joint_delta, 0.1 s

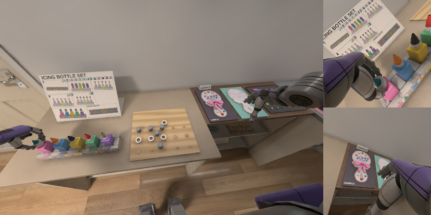R joints 110 104 -111 127 50 -64 62, 332 -450 1062, 0 0 -100, 88 -48 0, 96, tips 15 -12 123, 21 106 124, 4 106 125, -13 107 122. L joints 57 84 -80 73 132 -34 -60, 386 536 940, 0 0 -100, -94 35 0, 27, tips 16 -24 125, 24 -66 126, 6 -65 125, -10 -44 55. Torso joints 537. Base. Camera 83 -12 1430, 65 -10 -75, -15 -99 0

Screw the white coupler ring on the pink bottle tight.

R500500500500500500500500t500500500 L505427545345552292245485t501485497i499509498m500506498r500500500 B500500500
